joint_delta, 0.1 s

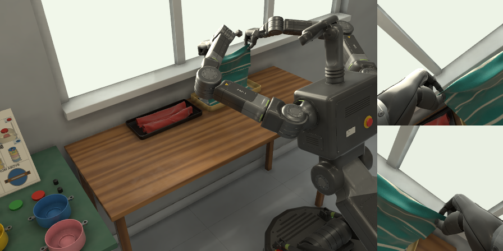R joints 124 33 -92 90 58 -69 64, 682 -126 240, 34 0 -94, 94 0 34, 0, tips 15 41 123, 16 55 124, 7 45 63, -11 43 56, -22 42 51. L joints 122 31 -87 84 63 -74 56, 683 131 246, 25 0 -97, -97 0 -25, 0, tips 16 -40 123, 16 -55 124, 7 -45 63, -10 -43 56, -22 -42 51. Torso joints 148. Base. Camera -628 1077 937, 71 -44 -55, -56 -83 -6

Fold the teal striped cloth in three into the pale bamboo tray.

R506504504508505492500501t501509497i501490496m500500500r500500500l501500501 L502506501514496496506501t501491497i501507497m500500500r500500500l501500501 B500500500
